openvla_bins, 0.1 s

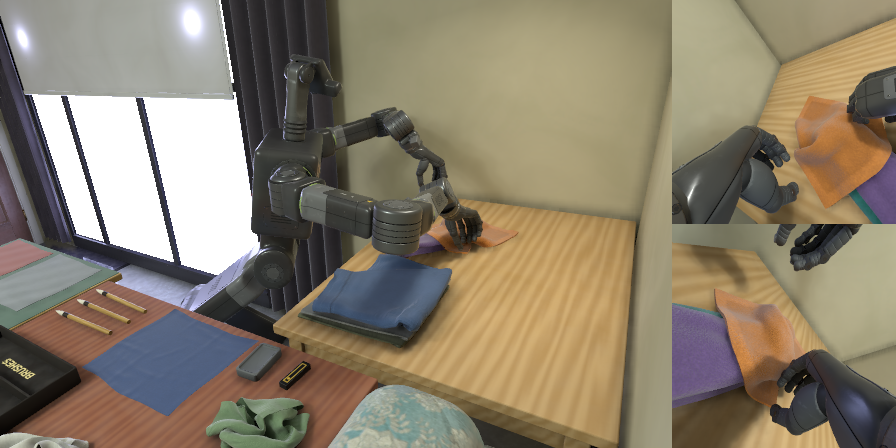R 364 52 1323, 31 89 32, 54 -45 71, 25, tips 15 27 124, 21 66 125, 4 66 125, -12 67 121, -27 70 109. L 296 -115 1447, 2 92 39, -99 8 -13, 30, tips 15 -24 124, 21 -69 125, 4 -69 126, -12 -69 121, -28 -72 110. Base. Camera 1413, -7 -92 -40

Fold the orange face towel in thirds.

128 131 130 128 128 128 65 128 128 128 128 128 128 128 128 128 128 128 128 128 128 128 128 128 128 128 128 128 81 128 128 128 128 128 128 128 128 128 128 128 128 128 128 128 128 128 128
